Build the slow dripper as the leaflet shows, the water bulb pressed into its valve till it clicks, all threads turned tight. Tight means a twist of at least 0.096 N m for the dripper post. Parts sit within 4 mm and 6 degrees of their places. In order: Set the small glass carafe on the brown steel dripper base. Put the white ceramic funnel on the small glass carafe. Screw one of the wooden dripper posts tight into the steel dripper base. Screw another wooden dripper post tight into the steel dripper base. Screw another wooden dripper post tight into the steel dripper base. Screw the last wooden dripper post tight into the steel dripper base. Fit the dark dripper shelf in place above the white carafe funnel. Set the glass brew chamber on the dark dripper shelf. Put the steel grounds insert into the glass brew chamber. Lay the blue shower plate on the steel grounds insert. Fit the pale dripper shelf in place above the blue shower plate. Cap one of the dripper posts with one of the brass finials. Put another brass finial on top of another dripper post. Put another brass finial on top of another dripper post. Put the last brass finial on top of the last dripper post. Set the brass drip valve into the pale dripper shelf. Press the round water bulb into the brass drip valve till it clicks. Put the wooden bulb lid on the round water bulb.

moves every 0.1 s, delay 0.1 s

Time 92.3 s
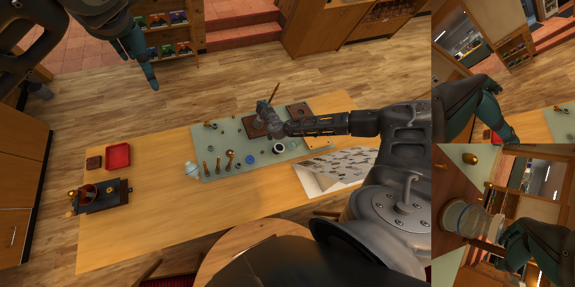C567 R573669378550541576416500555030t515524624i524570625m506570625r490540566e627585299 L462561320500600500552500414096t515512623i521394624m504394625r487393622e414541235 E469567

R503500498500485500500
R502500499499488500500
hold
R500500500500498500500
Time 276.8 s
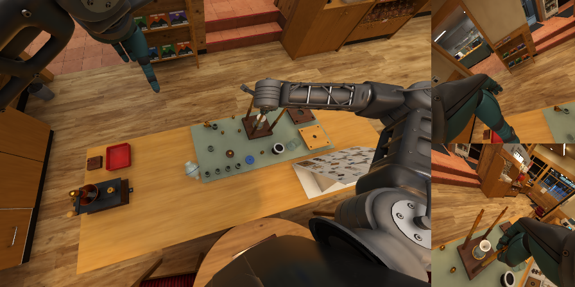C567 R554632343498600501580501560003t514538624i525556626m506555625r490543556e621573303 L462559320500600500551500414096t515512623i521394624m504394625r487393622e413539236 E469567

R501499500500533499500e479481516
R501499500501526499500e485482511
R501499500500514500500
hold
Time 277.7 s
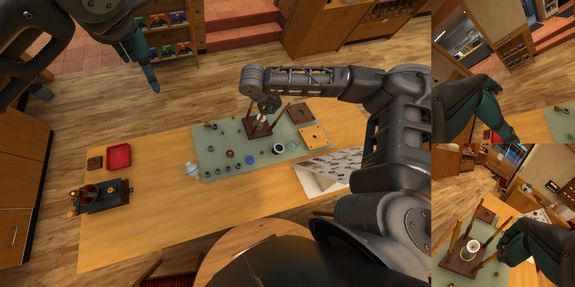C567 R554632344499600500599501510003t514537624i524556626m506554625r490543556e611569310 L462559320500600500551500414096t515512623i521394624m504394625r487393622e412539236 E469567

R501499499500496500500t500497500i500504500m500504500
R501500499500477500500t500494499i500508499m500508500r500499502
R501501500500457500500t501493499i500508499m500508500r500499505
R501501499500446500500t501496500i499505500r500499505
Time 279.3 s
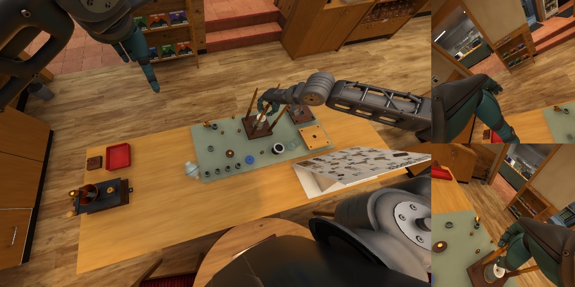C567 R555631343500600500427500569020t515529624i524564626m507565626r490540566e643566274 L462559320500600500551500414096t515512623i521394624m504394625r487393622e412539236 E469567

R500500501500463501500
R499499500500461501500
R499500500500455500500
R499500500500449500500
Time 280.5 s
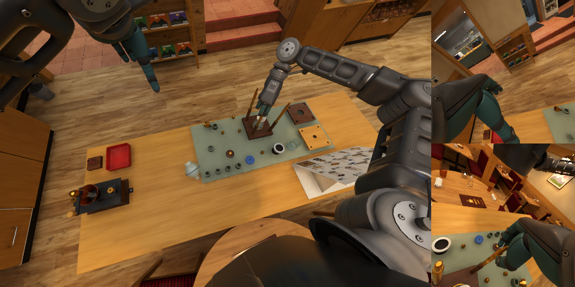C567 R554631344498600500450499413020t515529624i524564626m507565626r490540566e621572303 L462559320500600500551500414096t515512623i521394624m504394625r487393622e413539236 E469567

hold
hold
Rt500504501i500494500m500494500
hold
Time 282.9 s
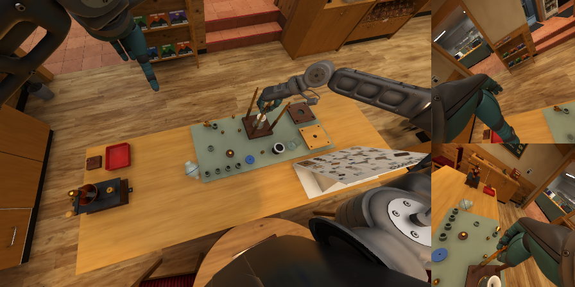C567 R555633346499600500404499529003t515537624i524556626m506554625r490542556e641569282 L462561320500600500552500414096t515512623i521394624m504394625r487393622e414542236 E469567

R501500499500537500500e507498488
R501500499500536500500
R500500499500535500500
R500500499500537499500
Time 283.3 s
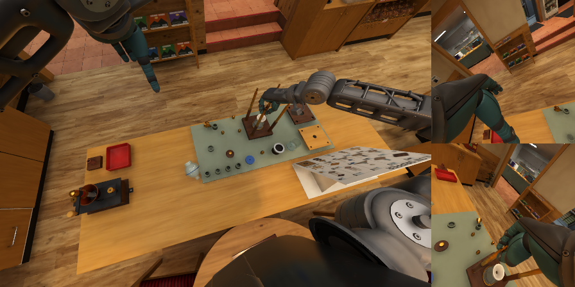C567 R555631344499600500432499574003t515537624i524556626m506555625r490542556e643565274 L462559320500600500551500414096t515512623i521394624m504394625r487393622e413539236 E469567

R500500499500540499500
R500500499501542500500
R500500500501547500500
R500499500500553500500
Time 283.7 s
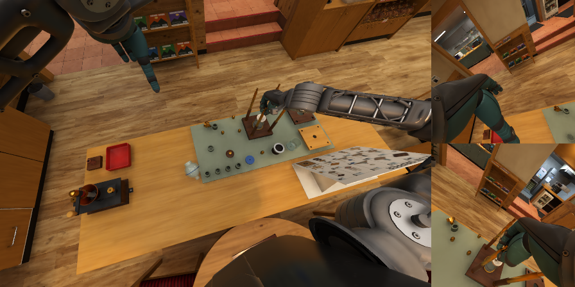C567 R555631343499600500484499599003t515537624i524556626m506555625r490542556e641566278 L462559320500600500551500414096t515512623i521394624m504394625r487393622e413539236 E469567

R499499500500556499500
R499499500500556499500
R500499500500556499500e460510542
R500499500500555499500
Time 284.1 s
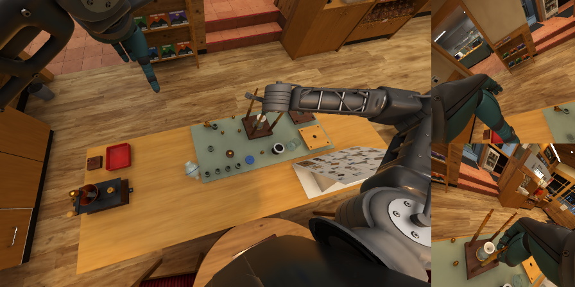C567 R554632343499600500561501580003t515537624i524556626m506554625r490542556e629572296 L462559320500600500551500414096t515512623i521394624m504394625r487393622e413539236 E469567

R500499500500546499500
R499499500500537500500e477493518
R500499500500533500500e479479516
R500499500500525499500
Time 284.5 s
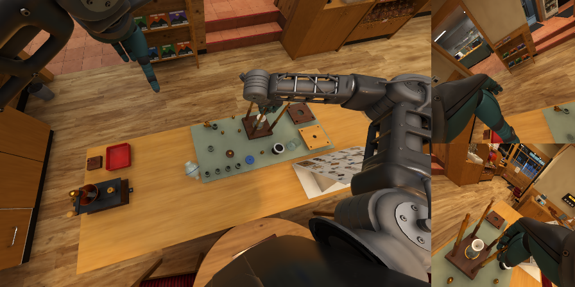C567 R554632343499600500596501527003t515537624i524556626m506554625r490542556e615573307 L462559320500600500551500414096t515512623i521394624m504394625r487393622e413539236 E469567

R500498500500512500500e493492505
R501499500500503500500
R501499500
hold
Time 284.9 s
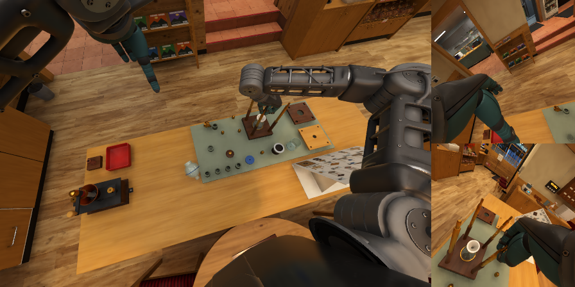C567 R554632343500600500599500511003t515537624i524556626m506554625r490542556e611568310 L462559320500600500551500414096t515512623i521394624m504394625r487393622e412539236 E469567

Rt502508498i499494498m500498499
Rt500499500i500499500m500499500
Rt500498500i500502500m500502500
Rt500496500i500504500m500504500
R500500500500488501500t500493499i500509499m500510499r500499502
R500500500500466501500i499508499m500509500r500499505
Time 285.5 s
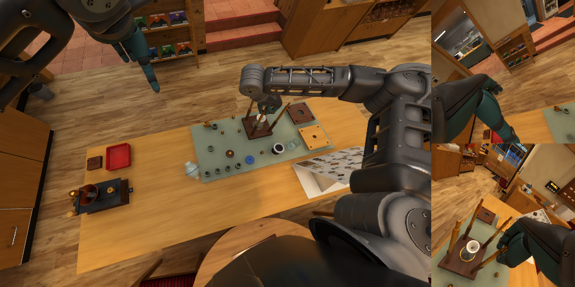C567 R554632343500600500599500511008t514534625i524558626m506556625r490542556e611568310 L462559320500600500551500414096t515512623i521394624m504394625r487393622e412539236 E469567

R501500499500450500500t500497500i499504500r500498507
R502500499500445500500
R501501500500445500500i500499500r500500505
R501501500500444500500
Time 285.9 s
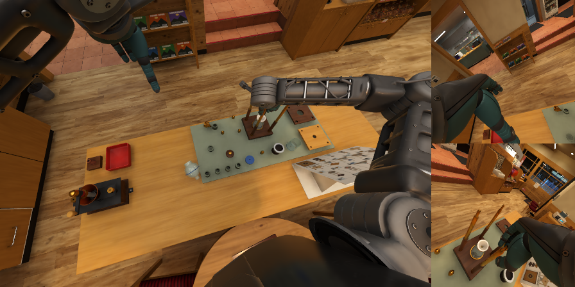C567 R554631343499600500574501567021t514528624i523565626m506565625r490540563e622568302 L462559320500600500551500414096t515512623i521394624m504394625r487393622e412539236 E469567

R501500499500445500500r500500502
R501500500500446500500
R501500501500448501500
R501500500499452501500
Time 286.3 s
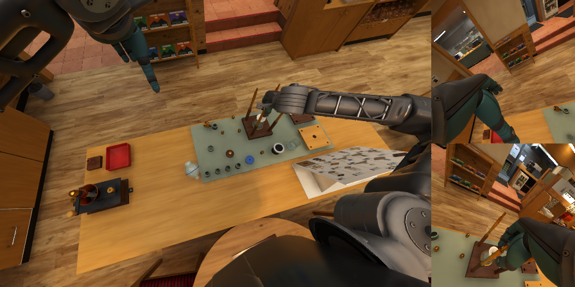C567 R555631343500600500503500600021t515529624i524564625m506565625r490540566e638569284 L462559320500600500551500414096t515512623i521394624m504394625r487393622e412539236 E469567

R501500500499456501500e511492477 Le500501500
R500500501500460501500
R501500502500463501500e501491495
R500500502500465501500
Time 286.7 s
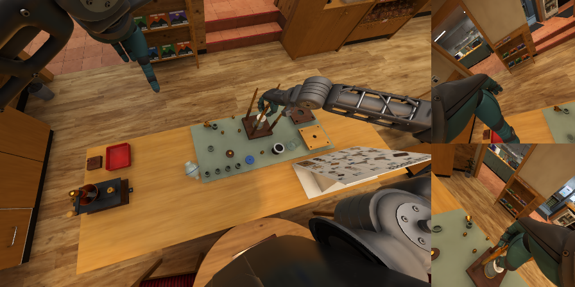C567 R555631343500600500441500581021t515529624i524564625m506565625r490540566e643567274 L462559320500600500551500414096t515512623i521394624m504394625r487393622e412539236 E469567

R500500502500465501500
R500500501500463501500
R500500500500462501500
R499500500500458500500
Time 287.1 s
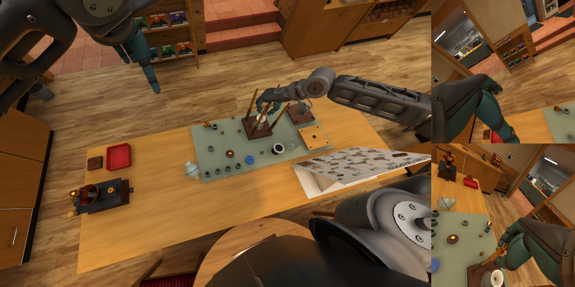C567 R555632344499600500409499542021t515529624i524564625m506565625r490540566e642566276 L462560320500600500551500414096t515512623i521394624m504394625r487393622e412539236 E469567

R499500500500452500500
R498499501500448500500
R498499501500445500500
R499500500500444500500
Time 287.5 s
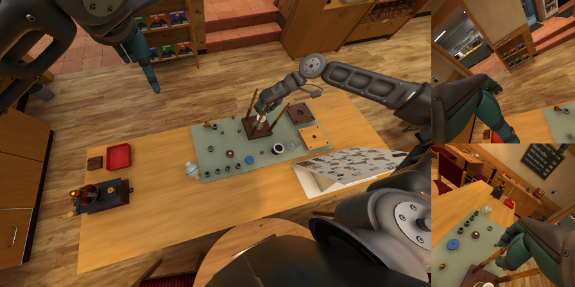C567 R555632344499600500403499476021t515529624i524564625m506565625r490540566e635569288 L462560320500600500551500414096t515512623i521394624m504394625r487393622e412539236 E469567

R499500500500444500500
R499500500500456500500
R500501500500478499500
R501501500500494499500
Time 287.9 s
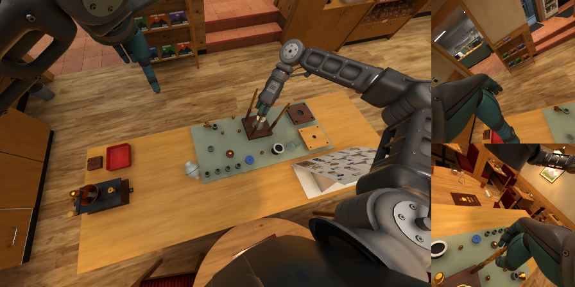C567 R554632344498600500446499416021t515529624i524564625m506565625r490540566e622572302 L461560320500600500551500414096t515512623i521394624m504394625r487393622e412539236 E469567

hold
hold
hold
hold
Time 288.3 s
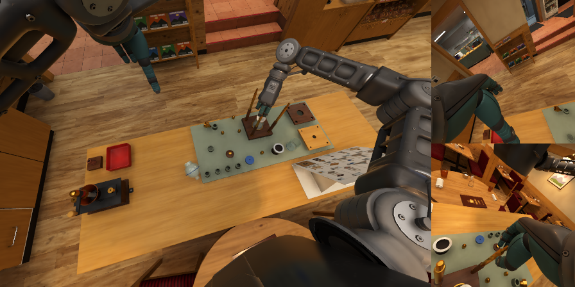C567 R554632344499600500450499413021t515529624i524564625m506565625r490540566e621572303 L462560320500600500551500414096t515512623i521394624m504394625r487393622e412539236 E469567

Rt500505500i500495500m500495500
hold
Rt500505500i500495500m500495500
Rt500505500i500495500m500495500
Rt500504500i500495500m500495500
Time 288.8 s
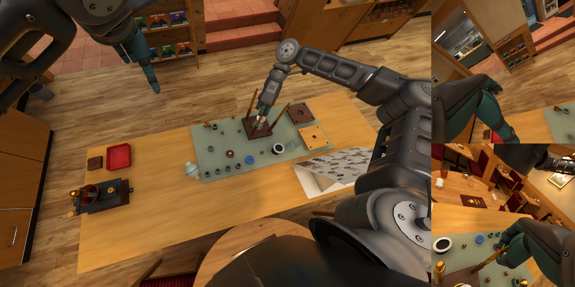C567 R554632344499600500450499413011t515533624i524559625m506560625r490540566e621572303 L462560320500600500551500414096t515512623i521394624m504394625r487393622e412539236 E469567

Rt500501500i500495500m500495500
Rt500499500i500500499m500495500
Rt501506498i499497499m500499499
Rt502513496i499495498m500497498r500500498
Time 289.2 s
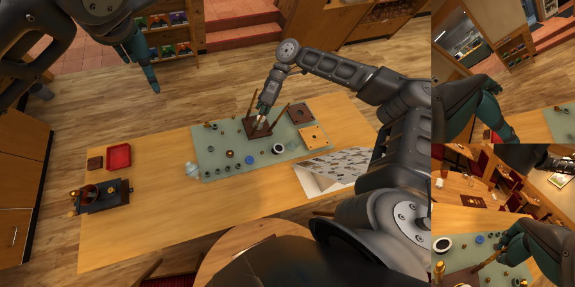C567 R554632344499600500450499413007t514534625i524556626m506555626r490540566e621572303 L462560320500600500551500414096t515512623i521394624m504394625r487393622e412539236 E469567

Rt502514496i499494498m500497497r500500497
Ri499494498m500496498r500500497
Ri498493498r500500497
R501500500500512500500m499496498r500500497
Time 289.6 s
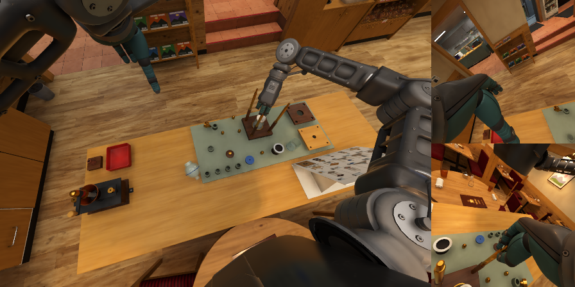C567 R554632344499600500450500413004t515537624i524556626m506555625r490540563e621572303 L462560320500600500551500414096t515512623i521394624m504394625r487393622e412539236 E469567

R501500500500534499500r500500497
R502500499500550499500r500501497
R501500499500555500500t502513496i498492497m500495498r500501497
R501500499501556501500t503514495i498491496
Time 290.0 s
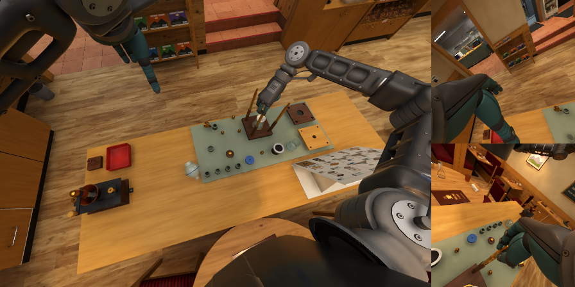C567 R555632344500600500419500441004t514537624i524556626m505555625r490540559e629571296 L462560320500600500551500414096t515512623i521394624m504394625r487393622e412539236 E469567

R501500499501555501500t503515495m500494497r500501498e528493462
R501500499500551500500
R500500499500544500500r500501499
R501500499501539500500r500501499e511495480
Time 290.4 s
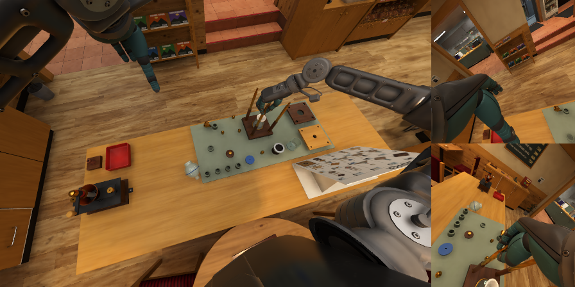C567 R555631344500600500401500515003t514538624i524556625m506555625r490542556e640566280 L462559320500600500550500414096t515512623i521394624m504394625r487393622e413539236 E469567

R501500499501537500500
R500500499500536500500
R500500500500536500500
R500500500500536500500
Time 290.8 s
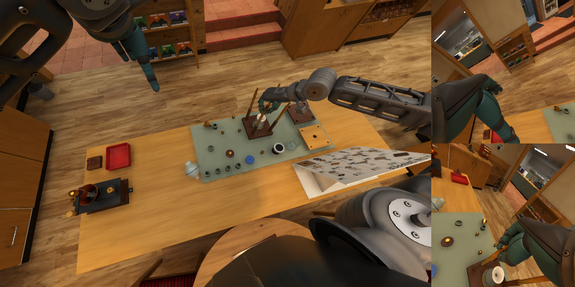C567 R555631344500600500423500564003t514538624i524557625m506555625r490543556e643564274 L462558320500600500550500414096t515512623i521394624m504394625r487393622e413539236 E469567

R500500499500538500500
R500499500501541500500
R500500500501545500500
R499500500501551500500t504513495i497489496
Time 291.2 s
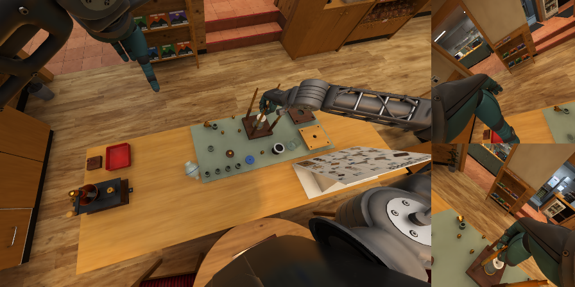C567 R555631343499600500468500595002t514538624i524557626m506555624r490543556e642565277 L462559320500600500551500414096t515512623i521394624m504394625r487393622e413539236 E469567

R499499500500555500500
R500499500500556500500e465514546
R500499501500556499500
R500499501500556499500e458509540
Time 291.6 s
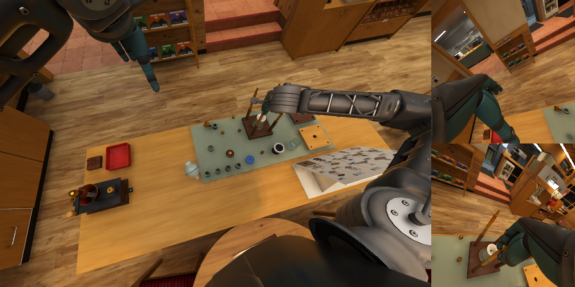C567 R555631343498600500543501590002t514538624i524557626m506554624r490543556e631571293 L462558320500600500551500414096t515512623i521394624m504394625r487393622e413539236 E469567

R500499500500551499500
R500499500500542499500e473497522
R500500500499535499500t507515495e477486517 Le500500500
R500499500500530499500e482480514
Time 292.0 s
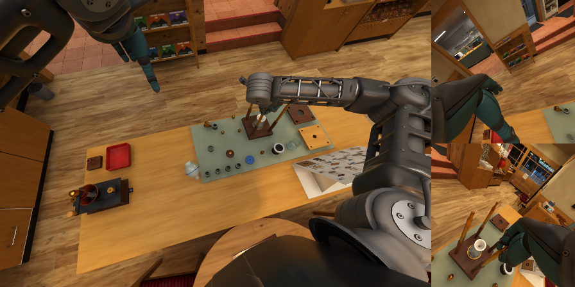C567 R554632343499600501592501539002t511538624i524556625m506554624r490543556e616573307 L462559320500600500551500414096t515512623i521394624m504394625r487393622e413539236 E469567

R500499500500519500500t509514495m500496498
hold
hold
hold
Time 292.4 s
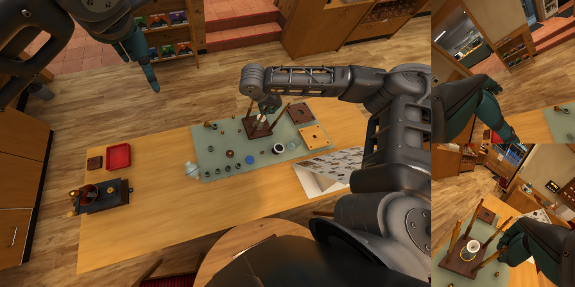C567 R554632343499600500599501511001t510538623i524556625m506554624r490543556e611568310 L462559320500600500551500414096t515512623i521394624m504394625r487393622e413539236 E469567

Rt505507498i499495498m500498499
Rt500499500i500499500m500499500
Rt500498500i500502500m500502500
R500500500500496500500t500496500i500504500m500504500
R500501500500478500500t502490500i500511499m500512500r500499502
R501502500500458500500t504488500i500514499m500515500r500499505
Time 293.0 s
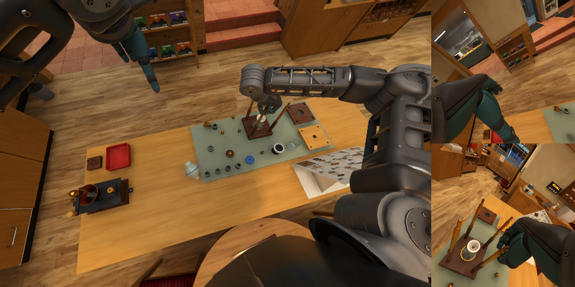C567 R554632343499600500599501517008t510535623i524559625m506557624r490543556e612568310 L462559320500600500551500414096t515512623i521394624m504394625r487393622e412539236 E469567

R502501499500447500500t504491501i499509500m500511501r500499505
R501500499500444500500m501504501r500499506
R501500500500444500500r500499505
R501501500500445500500t501500500i500499500r500499504
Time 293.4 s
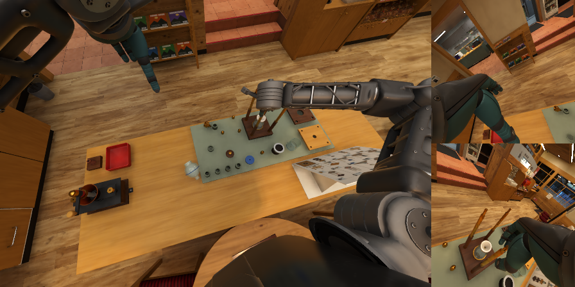C567 R554632343499600500559500580031t514524624i524570625m506569625r490541562e624569301 L462559320500600500551500414096t515512623i521394624m504394625r487393622e412539236 E469567

R501500500500445501500
R501500500499445501500r500500501
R501500500500449501500r500500501
R501500501500453501500
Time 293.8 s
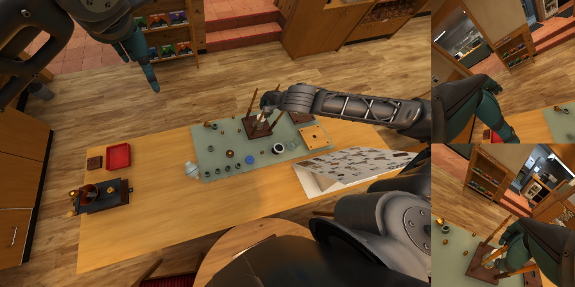C567 R555632343500600500484500599030t515524624i524569625m507569625r490540565e639569282 L462559320500600500551500414096t515512623i521394624m504394625r487393622e412539236 E469567

R500500501501464500500e508492485 Le500500500
R500498501503479497500
R499498500505488493500
R498496499508490491500
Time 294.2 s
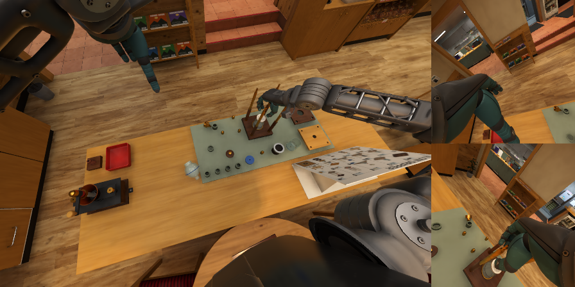C567 R555631344503600504443499582030t515524624i524569625m507569625r490540566e643567274 L462559320500600500551500414096t515512623i521394624m504394625r487393622e412539236 E469567

R498497498509489490500
R499497498509489489500
R499497498510488490500
R499498499511488491500
